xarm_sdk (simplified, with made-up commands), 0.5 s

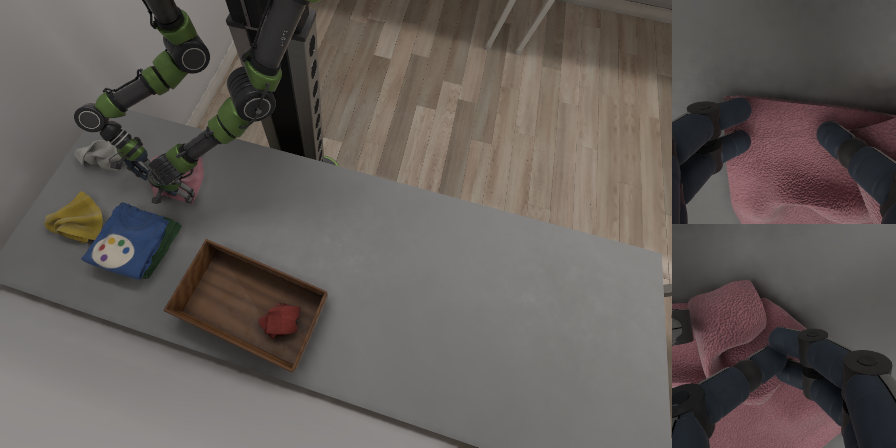R 368 -354 853, 24 -2 -97, 3 -100 3, 0, tips 0 -7 142, 12 -1 145, -12 1 145. L 393 -234 804, 0 0 -100, -1 -100 0, 42, tips 0 30 146, 12 -29 147, -12 -29 147. Base. Camera 705 430 1835, -33 -9 -94, -27 96 1
right.set_servo_cartesian([367.8, -354.1, 853.2, 178.3, -13.9, 1.9])
right.set_gripper_position(0)
right.move_thumb(0.0, -7.2, 142.2)
right.move_index(11.5, -0.5, 144.7)
right.move_middle(-11.5, 0.7, 145.3)
left.set_servo_cartesian([392.6, -234.0, 804.3, -179.9, 0.2, -0.5])
left.set_gripper_position(283)
left.move_thumb(0.0, 30.2, 145.6)
left.move_index(11.5, -29.1, 146.9)
left.move_middle(-11.5, -28.9, 146.7)
base.move(0.0, 0.0, 0.0)

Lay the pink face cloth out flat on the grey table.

right.set_servo_cartesian([367.8, -354.2, 853.0, 178.3, -13.9, 1.8])
right.move_thumb(0.0, -12.6, 145.6)
right.move_index(11.5, 5.4, 146.8)
right.move_middle(-11.5, 4.7, 146.5)
left.set_servo_cartesian([392.2, -234.6, 796.5, -180.1, -0.4, -0.5])
left.set_gripper_position(282)
left.move_index(11.5, -28.5, 146.8)
left.move_middle(-11.5, -29.0, 146.7)
base.move(0.1, 0.1, 0.0)
